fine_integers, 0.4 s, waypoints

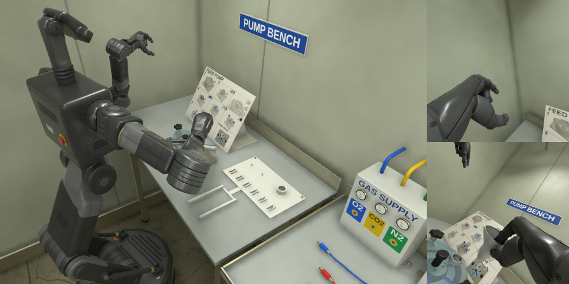R 394 -238 205, 68 41 -61, 53 30 79, 0, tips 15 29 124, 24 43 123, 6 45 124, -10 43 56, -22 42 51. L 468 159 429, 77 0 -64, -49 -64 -59, 34, tips 15 -13 124, 15 -81 126, 6 -43 74, -10 -41 66, -21 -39 60. Base. Camera -375 -1004 910, 60 55 -59, 68 -74 0
39374,-23753,20515,12403,21556,10664,0,1532,2945,12367,2371,4266,12285,597,4513,12406,-1046,4329,5572,-2178,4155,5102,46794,15857,42889,-23224,10855,-10834,3383,1518,-1310,12431,1542,-8059,12550,595,-4326,7427,-983,-4055,6627,-2148,-3897,5959,0,0,0

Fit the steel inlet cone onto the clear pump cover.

38934,-18791,20237,11968,21923,10813,0,1800,5733,11360,2171,3966,12185,432,3343,11633,-1070,4366,5541,-2133,4150,5106,46803,15879,42881,-23229,10859,-10835,3342,1534,-1316,12433,1547,-8055,12549,584,-4337,7417,-987,-4058,6576,-2109,-3946,5922,-1,-3,-1
